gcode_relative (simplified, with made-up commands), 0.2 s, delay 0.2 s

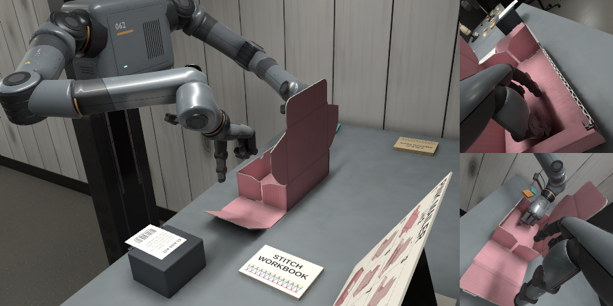R 556 -160 174, 2 10 -99, 8 99 10, 64, tips 17 -10 123, 28 98 125, 6 44 75, -13 40 67. L 540 114 19, -1 0 -100, 0 100 0, 29, tips 17 -15 123, 26 -78 125, 6 -44 74, -13 -40 67. Base. Camera 1089 -875 627, -55 72 -43, 81 58 -8

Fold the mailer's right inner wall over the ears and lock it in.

T1 G91 G1 X-2.4 Y-20.9 Z-32.6 A4.1 B-0.4 C0.4 S38.2
T1 M100 (thumb) 0.1 7.8 -6.7
T1 M100 (index) -0.9 -9.6 -11.5
T2 G91 G1 X0.0 Y0.0 Z0.0 A0.0 B0.0 C0.0 S30.2
